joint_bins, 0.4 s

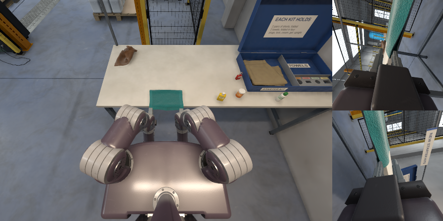R joints -24 98 43 55 25 -104 -84, 460 -111 810, 100 -1 -1, 1 0 100, 28. L joints -22 96 50 46 22 -101 -85, 467 112 809, 100 -1 0, 0 0 -100, 28. Torso joints 826. Base. Head 0 62. Camera 7 0 1683, 47 0 -88, 0 -100 0

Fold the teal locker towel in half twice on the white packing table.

118 123 137 135 139 119 136 75 119 123 138 135 138 118 135 75 128 128 128 128 128 128
